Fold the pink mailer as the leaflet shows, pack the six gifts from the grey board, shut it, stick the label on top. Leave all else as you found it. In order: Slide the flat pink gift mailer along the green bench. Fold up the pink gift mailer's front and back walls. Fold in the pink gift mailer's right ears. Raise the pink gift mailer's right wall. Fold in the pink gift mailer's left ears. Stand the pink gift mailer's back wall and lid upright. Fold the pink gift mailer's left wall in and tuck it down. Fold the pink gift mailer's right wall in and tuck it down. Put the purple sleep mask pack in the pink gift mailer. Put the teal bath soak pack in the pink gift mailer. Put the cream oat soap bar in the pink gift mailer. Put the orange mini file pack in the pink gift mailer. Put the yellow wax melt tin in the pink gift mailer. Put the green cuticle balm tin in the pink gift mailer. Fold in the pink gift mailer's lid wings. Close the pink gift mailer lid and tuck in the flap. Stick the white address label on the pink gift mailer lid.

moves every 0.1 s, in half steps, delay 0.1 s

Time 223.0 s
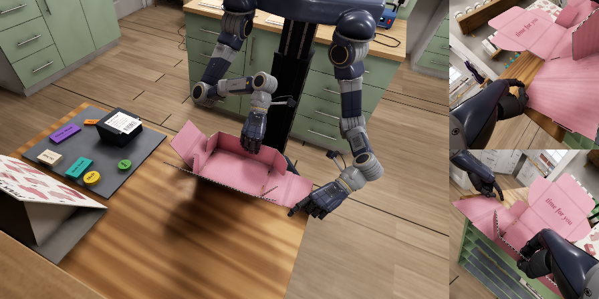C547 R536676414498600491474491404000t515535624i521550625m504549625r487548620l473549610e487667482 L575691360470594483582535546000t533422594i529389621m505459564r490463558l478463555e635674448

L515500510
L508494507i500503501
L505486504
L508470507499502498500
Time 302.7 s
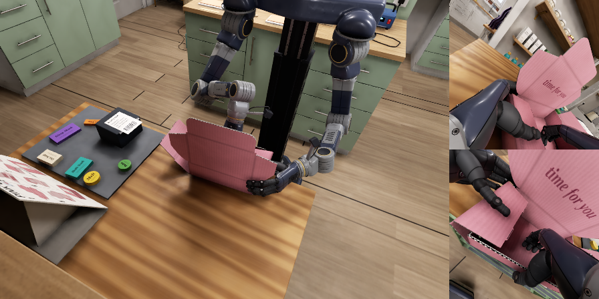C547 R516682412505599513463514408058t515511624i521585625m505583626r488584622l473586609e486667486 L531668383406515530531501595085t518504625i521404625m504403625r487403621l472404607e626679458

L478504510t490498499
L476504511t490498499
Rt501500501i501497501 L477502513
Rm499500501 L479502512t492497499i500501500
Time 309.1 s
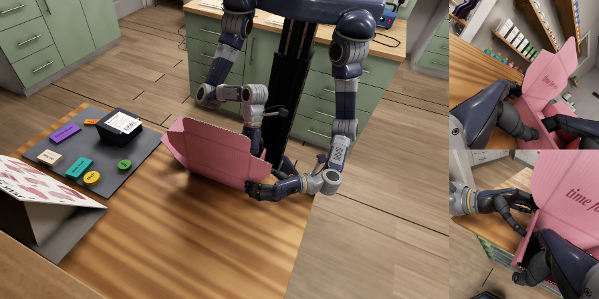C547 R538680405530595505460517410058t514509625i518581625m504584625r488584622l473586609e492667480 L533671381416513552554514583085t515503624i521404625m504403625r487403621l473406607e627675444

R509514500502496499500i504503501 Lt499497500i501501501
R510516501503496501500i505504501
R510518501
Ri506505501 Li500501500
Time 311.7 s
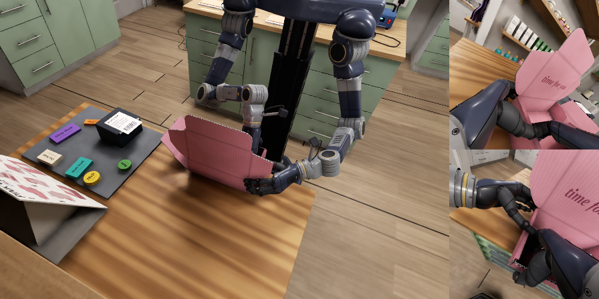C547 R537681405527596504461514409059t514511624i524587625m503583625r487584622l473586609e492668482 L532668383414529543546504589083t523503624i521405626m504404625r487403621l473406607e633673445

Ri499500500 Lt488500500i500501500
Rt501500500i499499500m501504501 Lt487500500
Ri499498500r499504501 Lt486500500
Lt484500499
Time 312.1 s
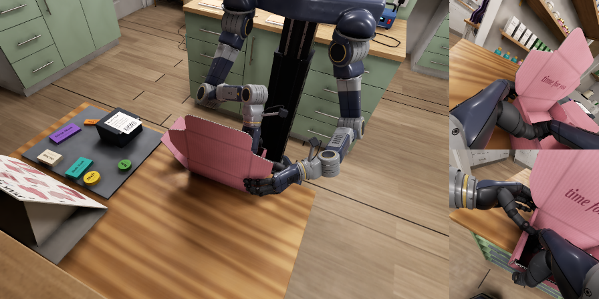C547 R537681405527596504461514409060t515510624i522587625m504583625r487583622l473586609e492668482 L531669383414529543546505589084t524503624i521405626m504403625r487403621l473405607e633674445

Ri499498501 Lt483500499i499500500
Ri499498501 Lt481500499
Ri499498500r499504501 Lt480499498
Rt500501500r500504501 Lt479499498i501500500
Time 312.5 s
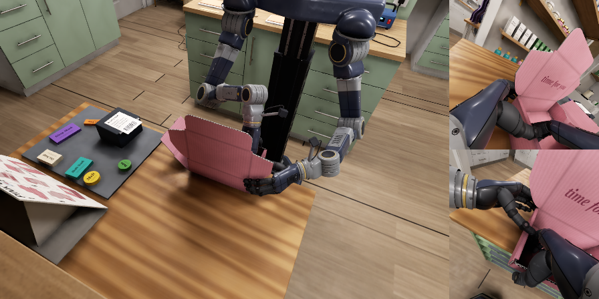C547 R537681405527596503461514409059t515510624i521585626m504583625r487583622l473586609e492668482 L531668383414529543546505589084t522503625i520404626m504403625r487403621l473405607e633674445

L498512501494500501500t478499498
L500516500491500500500t477499497
Rm500504500 L501518502490500499500t476499497
Rr500504501 L500522500488500500500t474499497
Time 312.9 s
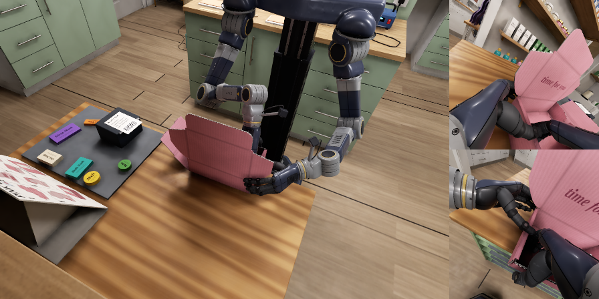C547 R537681405527596503461514409058t515510624i521584625m504583625r487584621l473586609e492668482 L531668383414529542545507589083t522502624i521404626m504403625r487403621l473405607e632674446

L498524501487500501500t472500496
L498524501486500499500t471501496
L500524500
Lt470502496i500500499
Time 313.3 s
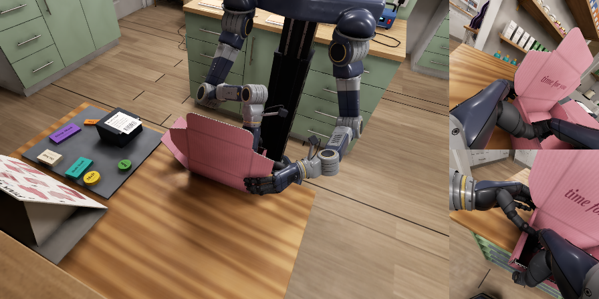C547 R537681405527596504461514409059t515510624i521584625m504585625r488584621l473586609e492668482 L532669383414531540545510589082t524501624i521404626m504403625r487403621l473405607e632675447

L497524499t470503496
Lt469504496i500499500
Rm499502501
Rm499501501 Lt468504495
Lt467504495
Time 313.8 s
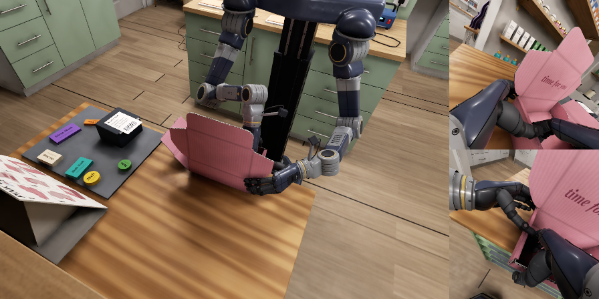C547 R537681405527596504461514409059t515510624i521584625m504584625r487584621l473586609e492668482 L532669383414531540545510589083t525502625i521403625m504403625r487403621l473405607e632675447

hold
L498520501493502499500
L498518501499502498500t466504494
Rm499501501 L498514501504502495500
L498508501508502493500t467505494
L499504498510502494500t468505493
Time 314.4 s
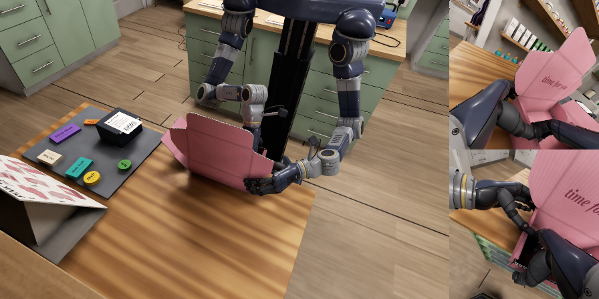C547 R537681405527596503461514409058t515510624i521584625m504584625r487584621l473586609e492668482 L531668383414530542545505589084t521502625i521403625m504403625r487403621l473404607e633674446

R502516503503500498500 L501500497513502495500
R503518505500500500500m499501501 L504498495516502496500t476504494e511486478
R504520507492500502500e498512526 L506494490519502497500t479503494
R502522508487500505500r499505501e502518536 L510492481520504498500t483503495
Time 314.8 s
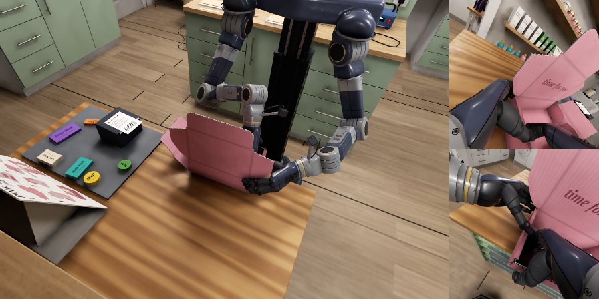C547 R537681405526597502461512409058t515510624i521584625m504583625r488583622l473586609e492668482 L530667383416528546546491589085t506503623i521403625m504403625r487403621l473404607e634671441

R500524509486500508500 L517492472516508500500t489503496
R500524509488500507500 L518496470510510501500t492500498
R499522507490502506500 L514498472505510504500t507498502
R499520507493502504500 L509498479502510503500t518497505
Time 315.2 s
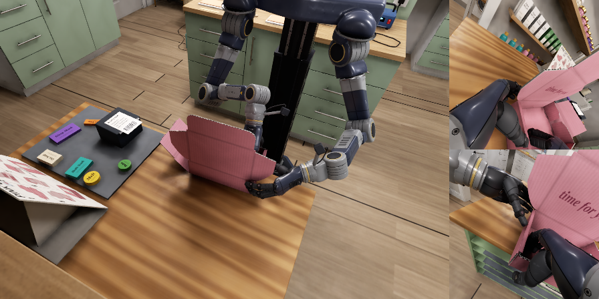C547 R537683405520597488461497408058t515510624i521584625m504583625r488584622l473586609e493672489 L533665379418522553549480585088t492506619i521403625m504403625r487403621l473404607e636667434

L503498489t519497504
R497516504503500498500 L501498497t514498502
Lt507499501
Rm500502501
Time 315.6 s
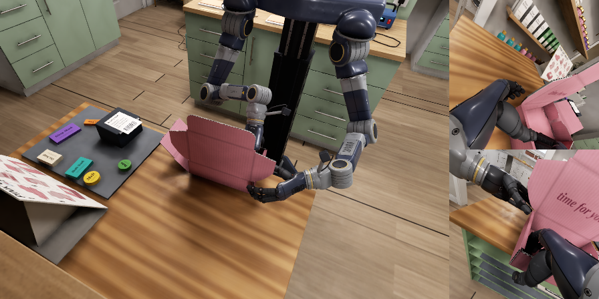C547 R537683406517597483461490409058t515510624i521584625m504583625r488585622l473586609e494674493 L535665376420521557553480582085t512503624i521403625m504403625r487403621l473404607e635665430

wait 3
Rr498503500
hold
Rr498502500
Rm499502501 L499500503
Rr499501500
hold
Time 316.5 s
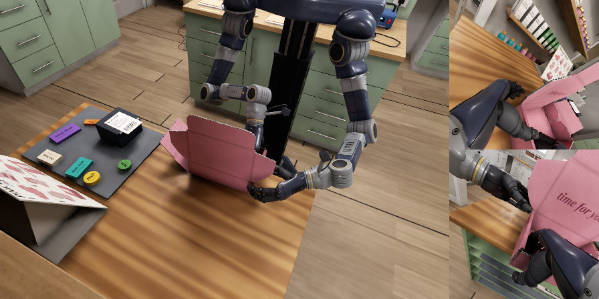C547 R537683406517597483461490408058t515510624i521584625m504583625r487585622l473586609e494674493 L535665376420521557553480582085t515503624i521403625m504403625r487403621l473404607e635665431

hold
R496510505 L508498498498500501500
R494504506506498499500r499500500 L519496494495500503500
R491492509507498501500r500499500 L536494487490500506500
R488476511508498502500 L550490484485500506500
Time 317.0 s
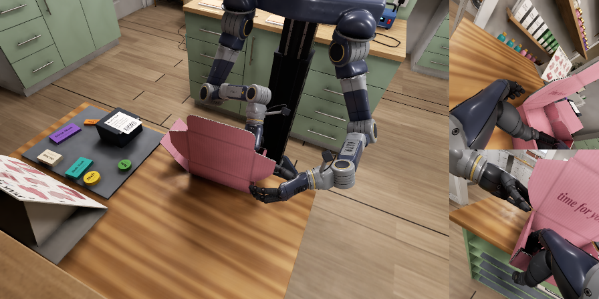C547 R537683406517597484462491408058t515510624i521584625m504584625r486586622l473586609e494673492 L537664375420521556553482583085t515503624i521403625m504403625r487403621l473404607e636666431

R490458510506496503500r501498500 L561482487481498503500e521498513
R491446512m501498500 L566476495480498502500e528498517
R487438514504498503500m501498499 L563462518476496490500
R484432513505498504500 L557444546474494478500
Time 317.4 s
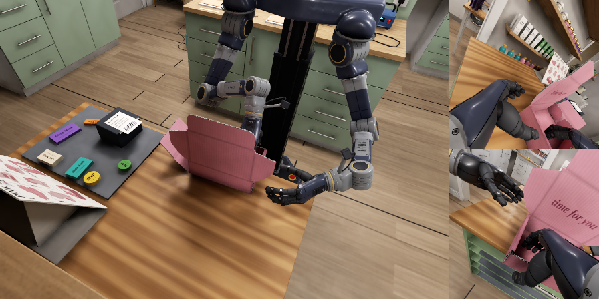C547 R535675408515598488464494407059t515511624i521584625m503585626r487584622l473586609e491670487 L550661372419525552553495585085t515503624i521403625m504403625r487403621l473404606e640666435

R475430516501494506500e475464459 L546430571474492466500
R462432521498488508500 L536424585476492461500
R438438532493476513500 L527436577481492465500
R416444542490466515500 L518456557485494474500
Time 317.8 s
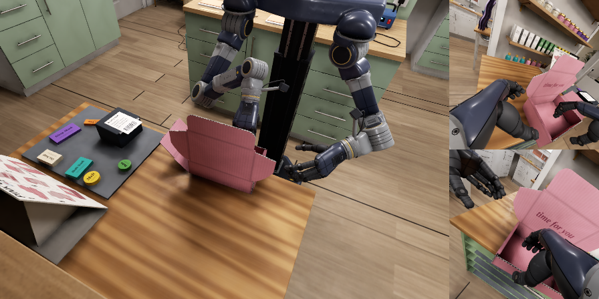C547 R529660411511599490469493405058t515511624i521584625m504583625r487584622l473586609e486664479 L561648385425553540547500588085t515503624i521403625m504403625r487403621l473404606e650664441

R402450545486458517500 L507476533492498486500e524476489
R395458547485452515500 L501490513e512486493
R388468541488448511500 Le503494496
R382478535491444505500
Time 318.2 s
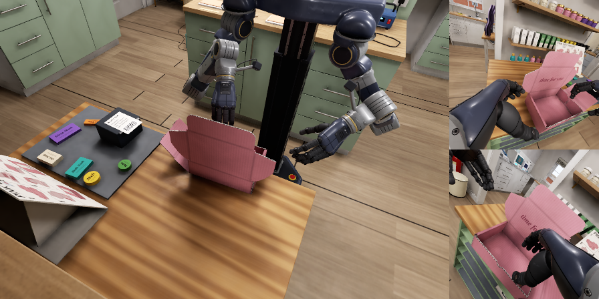C547 R508649420504598482500482402058t515511624i521584625m504583625r487584622l473586609e476664493 L563642392431564533544501590085t515503624i521403625m504403625r487403621l473404606e656659441

R379488528494440501500
R377492525496438500500
R378494524496438497500
R383494524496440497500
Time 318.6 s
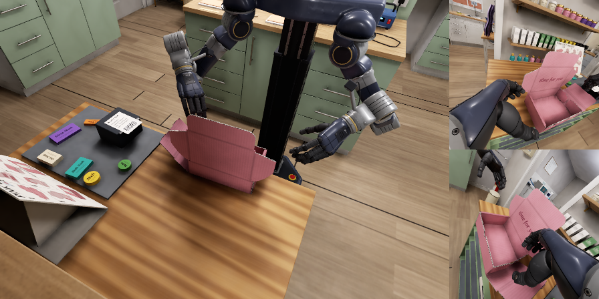C547 R481646426510597480543477412058t515511624i521584625m504583625r487584622l473586609e468661505 L563642392431564534544500590085t515503624i521403625m504403625r487403621l473404606e656659441

R406494520495450498500e449442499
R434496514497466499500e456446506
R466498509498482501500e473464506
R491498505
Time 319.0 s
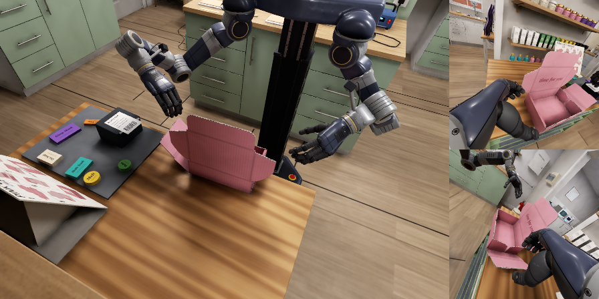C547 R460645430520597483571474435058t515511624i521584625m504583625r487584622l473586609e457650506 L563642392431564534544500590085t515503624i521403625m504403625r487403621l473404606e656659441

R501500502
hold
hold
hold
hold
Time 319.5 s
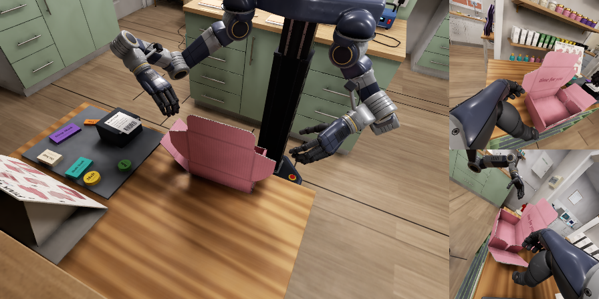C547 R459645430520596482573474437058t515511624i521584625m504583625r487584622l473586609e456648506 L563642392431564534544500590085t515503624i521403625m504403625r487403621l473404606e656659441

L504498503
hold
hold
hold
R501498502 L479504507496498489500
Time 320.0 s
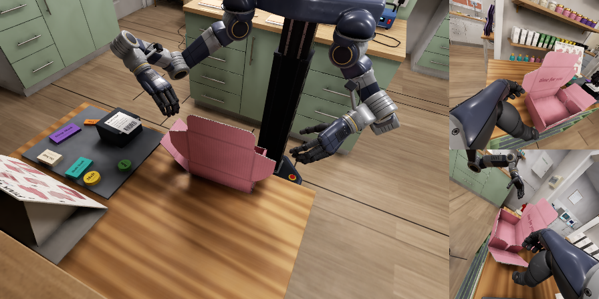C547 R459645430519597482573474437058t515511624i521584625m504583625r487584622l473586609e456648506 L564642392431564534544500590085t515503624i521403625m504403625r487403621l473404606e656659441

L450508514491498475500
L418514521483498461500
L394518527477496451500
L386518529476494449500
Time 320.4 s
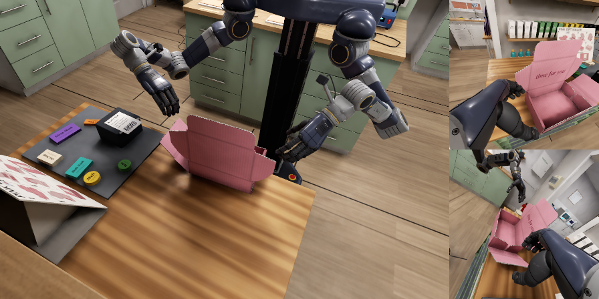C547 R459644430519597483573474437058t515511624i521584625m504583625r487584622l473586609e456648506 L551646395447581526543498590085t515503624i521403625m504403625r487403621l473404606e654652428

L388518528476494449500e355388370
L392526528477494454500e337390405
R502500503e494494506 L398540527478496455500e331418447
R490510508500496500500e490488515 L423556522483498466500e365464483
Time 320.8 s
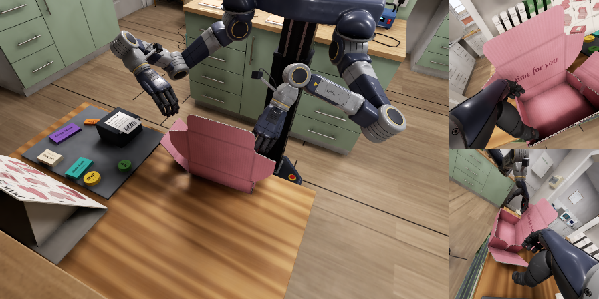C547 R459645430520597483573474437058t515511624i521584625m504583625r487584622l473586609e456648506 L527652399481598509538499592085t515503624i521403625m504403625r487403621l473404606e624628400

R474528515500492500500e491488521 L455574514489498481500e424504503
R465550519499490498500e493492524 L480584504495500491500e472530511
R461568520499488498500e497498520 L495584498e497538511
R469574515499490498500e506510510 L499576494e508536510
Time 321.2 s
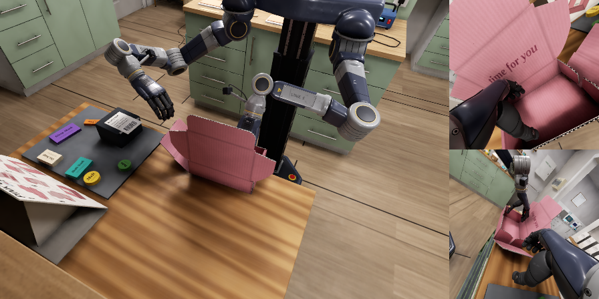C547 R452653433521596484576473441058t515511624i521584625m504583625r487584622l473586609e454646511 L518669401496600502537500593085t515503624i521403625m504403625r487403621l473404606e605626398

R489566509e512518505 L499562489e508528510
R507546501 L498548488e504518507
R521520493499498503500 L498540488502500499500
R531496483503496505500 L500530491503500498500
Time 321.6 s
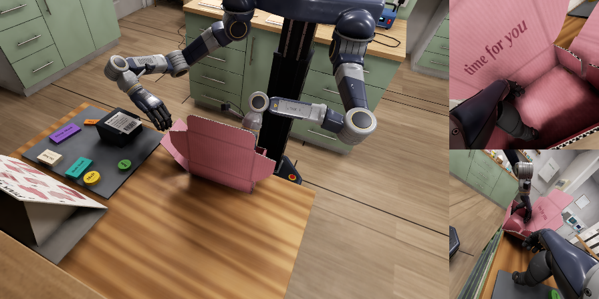C547 R450666435523596484578472444058t515511624i521584625m504583625r487584622l473586609e456649513 L517682398496600502537499593085t515503624i521403625m504403625r487403621l473404606e606632400

R538476474504492507500 L501522497504500500500
R541466466506488510500 L502524499506500499500
R544464460510486513500
R548466455511484517500 Lm501500502
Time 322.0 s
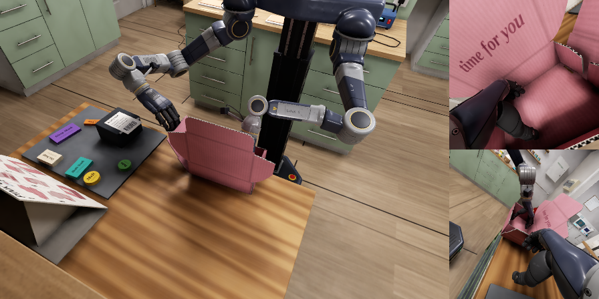C547 R458661429517598489584479449058t515511624i521584625m504583625r487584622l473586609e456648508 L517683397495600501537501593085t515503624i521403625m503404623r487403621l473404606e606634401

R553470455510484517500 Lm501499503
R553478459508488518500e493466454 Lt501498500m501499503
R550488466507490517500e497472461 Lm501498503
R539502476507492512500e502486471 Lm501497503
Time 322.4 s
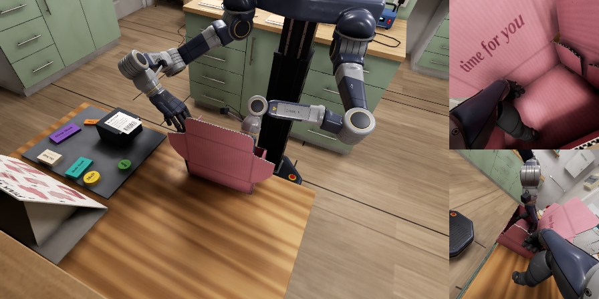C547 R469655420504600497590495458058t515511624i521584625m504583625r487584622l473586609e453640497 L517683397495600500537501593084t515504624i521403625m504406624r487403621l473404606e606634401

R526522485504496507500e506504485 Lm501496503
R521530488m499501501 Lt500498500
R524530489 Lm501495503
R529526486 Lm501494503
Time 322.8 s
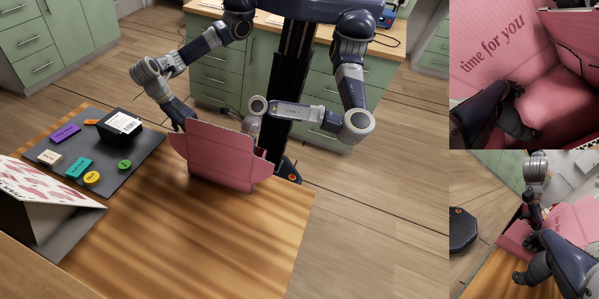C547 R475660417500600500592500460058t515511624i521584625m504583625r487584622l473586609e454640493 L517683397495600500537502593083t515503624i521403625m504406624r487403621l473404606e606634401

R535524485 Lm501493503
R540520482 Lt500501500
R542514481m500503500 Lm502492502
R539510483i501506500
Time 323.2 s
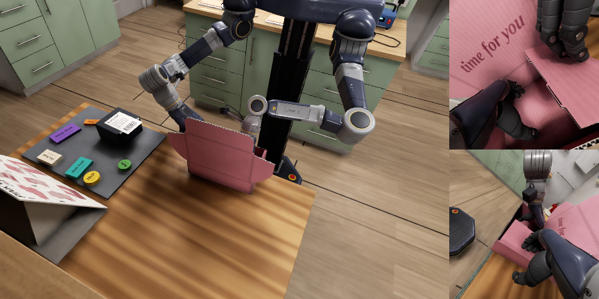C547 R482664414500600500592500460054t515511624i520579625m503581625r487584622l473586609e457643491 L517683397495600500537502593082t515502624i521403625m504406625r487403621l473404606e605634401

R528508489i501505500m501504500 Lm502491502
R515504494i501504500 Lm502490502
R505502497m501504500
Lm501489502
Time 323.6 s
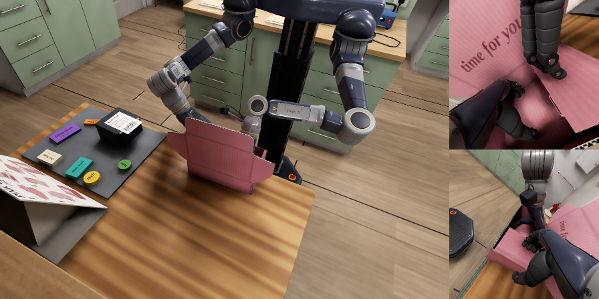C547 R487665412500600500592500460058t515511624i521585625m504584625r487584622l473586609e459644489 L517683397495600500537502593083t515503624i521403625m504406625r487403621l473404606e605634401

hold
Rt500501500i500500501r500499500l500498500 Lm501488502
R501506497t500505500i500495500m499496500r500495500l500494500
R503512498l500494500 L504524503m501487501
R503522498t500504500m500495500r500495500l500494500
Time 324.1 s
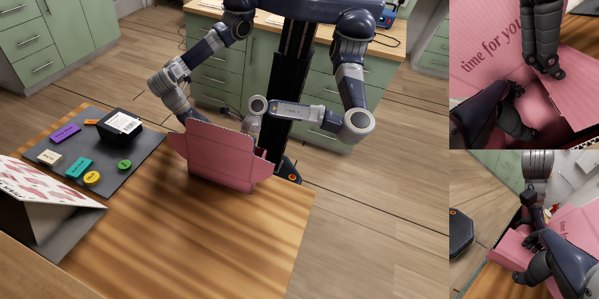C547 R487665412500600500592500460058t515512624i522584626m504585625r487582622l473583609e459644489 L517683397495600500537502593083t515503624i521403625m504406625r487403621l473404606e605634401

R503530496501502502500t500504500i500495500m500495500r500495500l500494500e502508508
R503536496t500504500i500495500r500495500l500494500 Lm501487501
R503538496t500504500i500495500m500495500r500495500l500494500
R503540496t500504500i500495500m500496501r500495500l500495500 Lm502487501
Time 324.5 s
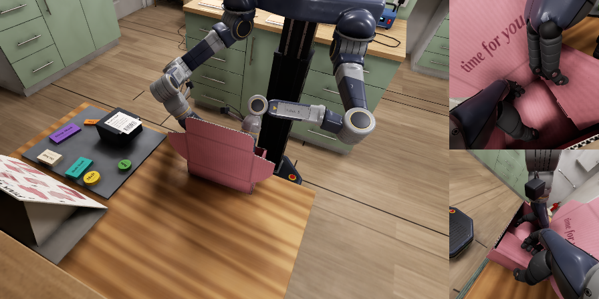C547 R488670412500600500591500459045t515517624i521578625m504578625r487575622l473575609e460646490 L517683397495600500537502593084t515503624i521403625m504405625r487403621l473404606e606634401

R501540497t500504500i500495500m500501501r500495500l500495500
R499534498t500504500i500501500r500499500l500495500 Lm502486501
R498528497t500504500r500501500l500495500
R500518496t500505500l500495500 Lm501486501
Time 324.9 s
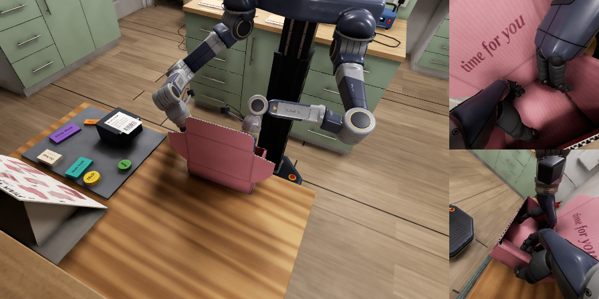C547 R489678412500600500591500459038t515522625i521573625m504577625r487571622l472568609e462650491 L517683397495600500537502593084t515503624i521403625m504405625r487403621l473404606e606634401

R500510496t499500500m500499500l500498500
R498506497t501518495i499490499m500494499r500498500l500508500
R497504499t503535487i499481496m500490497r500496499 Lm501486500
R496502500t505544479i499476493m500488496r501494499 Lm502485500
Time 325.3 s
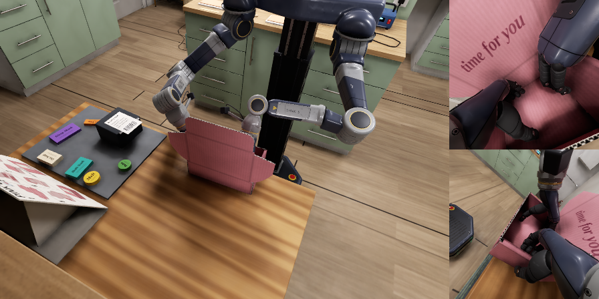C547 R488680411499600500591501459036t515523625i521574625m504576625r487572621l472567609e462650491 L517683397495600500537502593084t515503624i521403625m504404625r487403621l473404606e605634401

R501498497t505539481r501495499
R502496499t504536482i499478493m500492499r500496499l500497500 Lm503490501
R502494499499500498500i499478493r500496499l500497500 Lm503492501
R502492499t504534483i500478493m501492499r500496499
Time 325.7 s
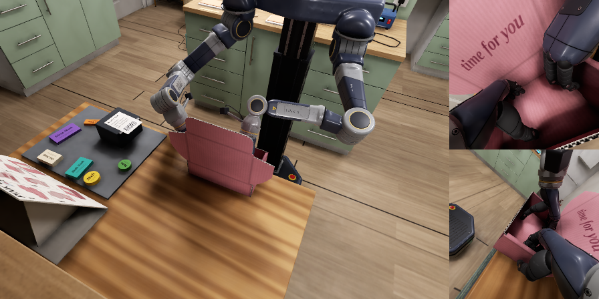C547 R486681412499600500591501459015t516536622i520566624m504567623r488567620l472572609e462650492 L517683397495600500537502593087t515503624i521403625m503399625r487403621l473404606e605634401

R503490498t504533483i500480493m501493499r500498500l500498500 Lm503495502
R503488498i500481493m500494499r500498500l500498500 Lt501500501m503498502
R502488499t503531483i499479492m500493498l500498500 Lm504499502
R500488500t503532482i499478491m500492497r500498500l500498500 Lm504500502
